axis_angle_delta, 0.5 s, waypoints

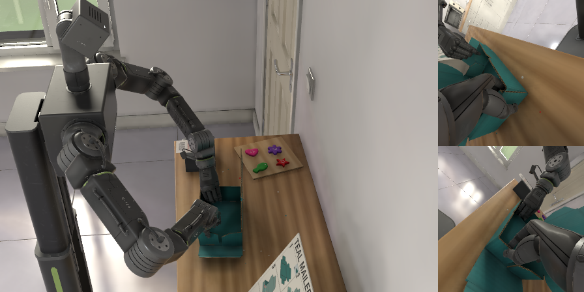R 387 -105 56, 10 -1 -99, 10 100 0, 0, tips 13 34 104, 14 42 105, 5 38 53, -8 35 48, -18 34 43. L 408 107 23, 28 17 -95, 9 97 20, 7, tips 13 -35 103, 18 -54 105, 3 -56 104, -10 -55 102, -22 -72 93. Base. Camera 363 -1424 1397, 4 80 -60, 100 -6 -2

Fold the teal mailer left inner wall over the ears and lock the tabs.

right position: 1.1 -0.3 -1.7; rotation: -0.03 0.01 -1.00 1.3; gripper: 0.0; thumb: 0.5 3.5 -2.2; index: 0.8 -3.4 -2.5; middle: 0.0 -0.1 0.0; ring: -0.1 0.1 -0.1; little: 0.0 0.1 0.0
left position: 0.0 0.1 -0.2; rotation: 0.96 0.23 0.15 0.2; gripper: 0.0; thumb: 0.1 -0.4 -0.1; index: 0.0 0.5 -0.2; middle: 0.0 0.0 0.0; ring: 0.0 0.1 0.0; little: 0.0 -0.3 -0.1
base: 0.0 0.0 0.0
